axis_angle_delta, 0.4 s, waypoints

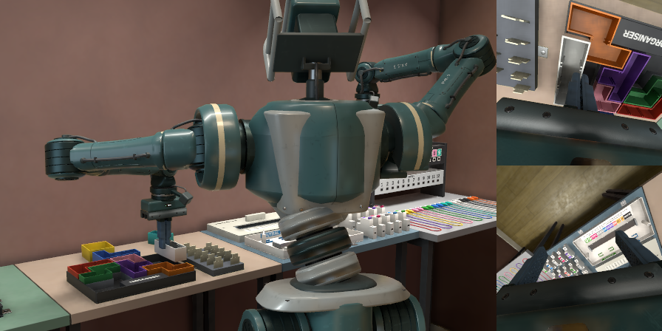R 385 -288 317, 0 0 -100, 0 100 0, 110. L 350 292 82, 0 1 -100, -39 92 1, 1. Base. Camera -1175 444 516, 96 -24 -15, -24 -97 0

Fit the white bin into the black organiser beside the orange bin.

left position: 0.1 0.0 -0.7; rotation: -0.67 -0.23 -0.71 0.7; gripper: 0.0
base: 0.0 0.0 0.0
